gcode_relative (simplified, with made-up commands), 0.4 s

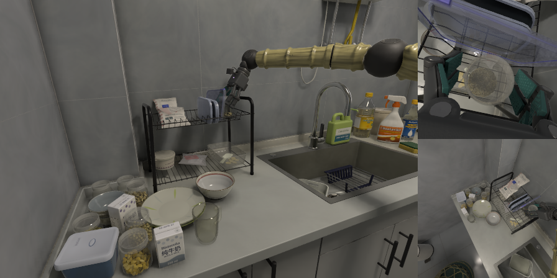R 1039 -467 327, 36 47 -81, 80 -60 0, 89. Camera 572 384 469, 52 -79 -31, -84 -54 -4

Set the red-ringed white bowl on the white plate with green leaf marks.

G91 G1 X-8.7 Y-10.8 Z51.7
